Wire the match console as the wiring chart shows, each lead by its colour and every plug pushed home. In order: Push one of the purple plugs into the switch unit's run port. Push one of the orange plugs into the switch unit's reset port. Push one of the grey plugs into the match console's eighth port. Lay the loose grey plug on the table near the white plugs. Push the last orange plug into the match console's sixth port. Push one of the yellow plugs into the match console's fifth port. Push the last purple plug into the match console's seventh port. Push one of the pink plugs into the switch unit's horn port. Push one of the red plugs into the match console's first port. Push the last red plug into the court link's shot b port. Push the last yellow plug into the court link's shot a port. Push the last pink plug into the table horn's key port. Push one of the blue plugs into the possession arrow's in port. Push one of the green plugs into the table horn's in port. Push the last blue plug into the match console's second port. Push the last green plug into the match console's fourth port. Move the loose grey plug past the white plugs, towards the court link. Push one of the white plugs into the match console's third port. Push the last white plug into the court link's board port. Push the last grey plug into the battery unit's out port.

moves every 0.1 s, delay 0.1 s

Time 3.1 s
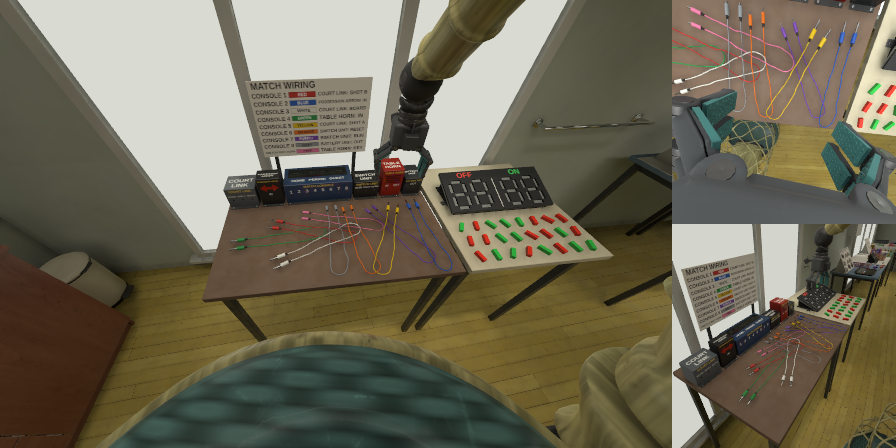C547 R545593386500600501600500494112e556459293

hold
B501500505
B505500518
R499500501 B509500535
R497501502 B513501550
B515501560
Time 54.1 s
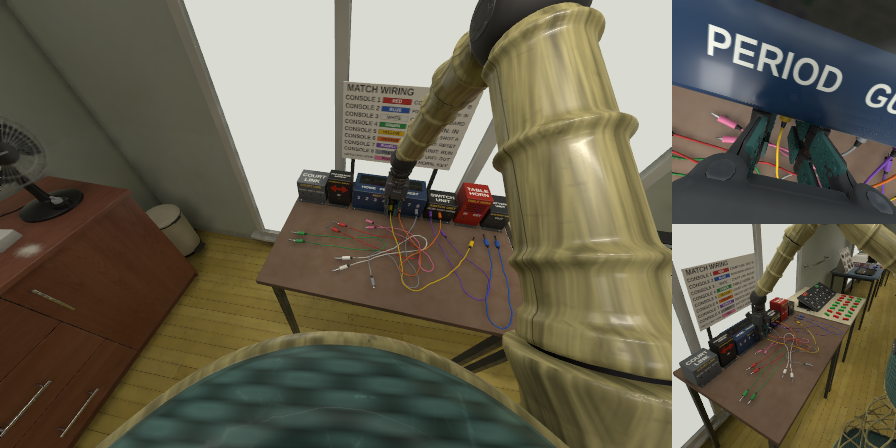C547 R558660417500600500598500478023e559507344

R512476493500497500500
R530480483500493500500e527480485
R546488476500491500500e540482484
R555494472500489500500e546485483
R557499469500488500540e548489483
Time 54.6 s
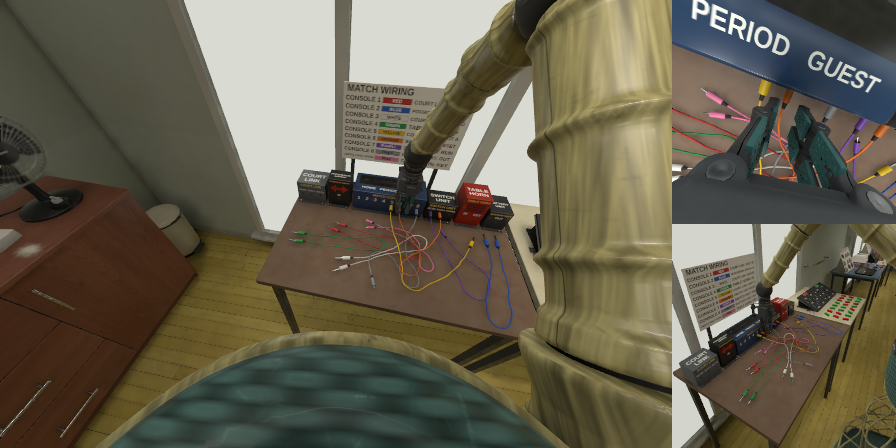C547 R572651410500600500599500489023e574497335

R556502468500488500540e548493483
R554505470499488500535e546497484
R552507472499489499500e543500485
R543506478500491499500e535501487
R531504483500493500500e525501490
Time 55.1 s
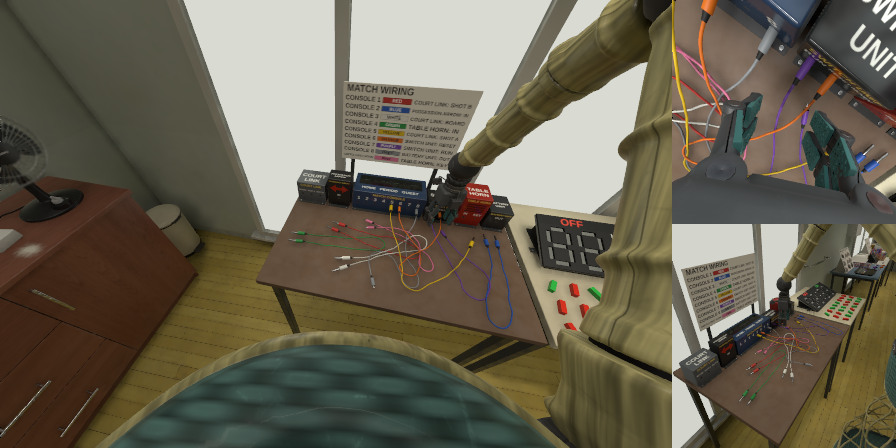C547 R602653394500600500599500511064e599495326

R518502490500496500500e514501494
R508501495e504501498
Re499500501
hold
hold
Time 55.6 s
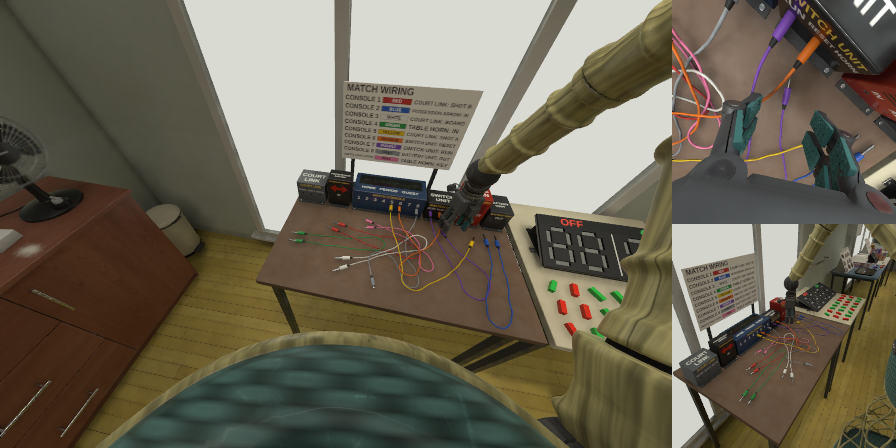C547 R609654390500600500599500516064e603495325

R499500500
hold
R499500501
hold
R499500500
hold
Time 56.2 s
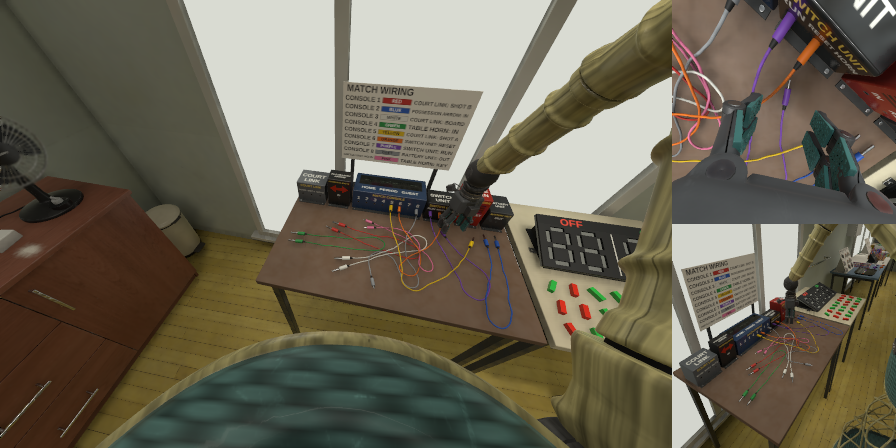C547 R609654390500600500599500516064e603496325

hold
R501501497500496500460
R502504494500492500460
R502508494500493500460
R501510496500496500478
R500507499
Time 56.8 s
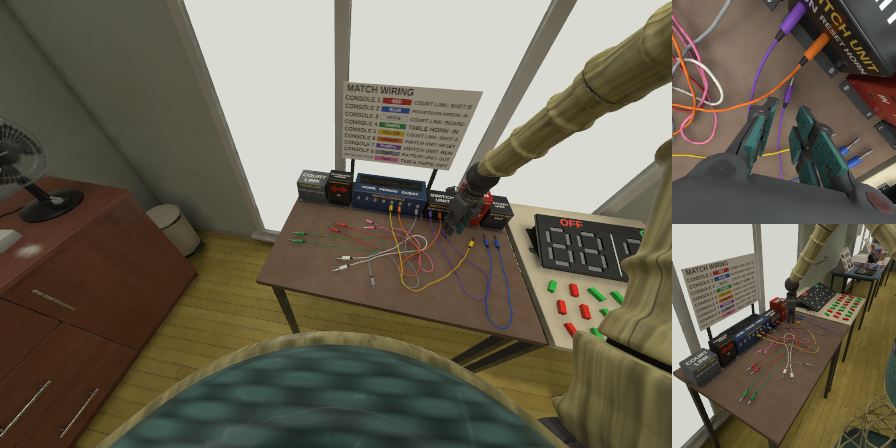C547 R610657388500600500597500525019e605497325

hold
hold
R500499499500500500495
hold
R499501500
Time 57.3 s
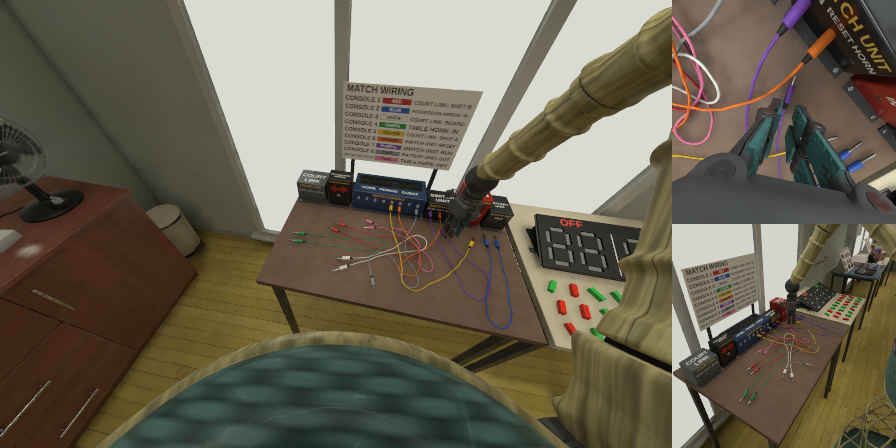C547 R610658388500600500597500526014e605498326

R499509500
R500516500
R500513500
R500505500
R499502502
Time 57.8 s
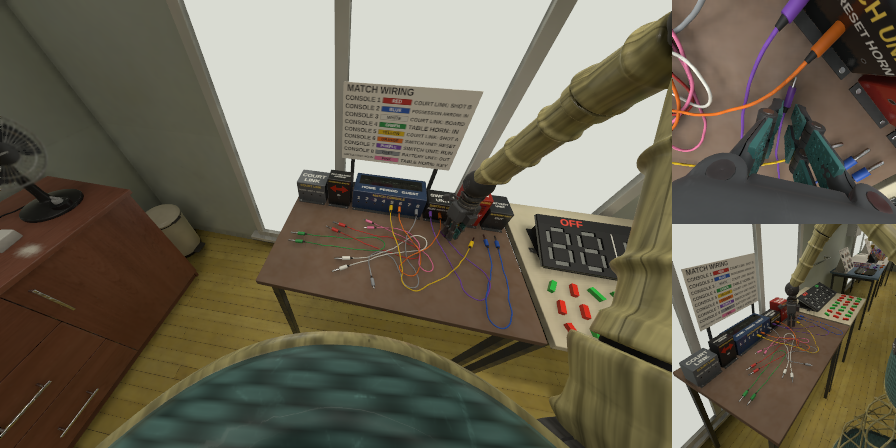C547 R610663388500600500597500526014e605501328

R498506503
R498512503
R500516502
R500512500
R499505500
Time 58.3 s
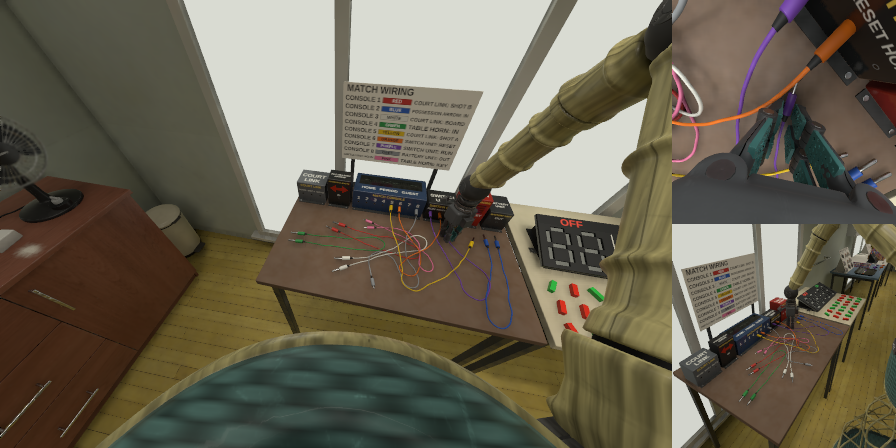C547 R609669389500600500597500526014e605506331

R499502499500500499493
R499502499499500500486
hold
hold
R500502500
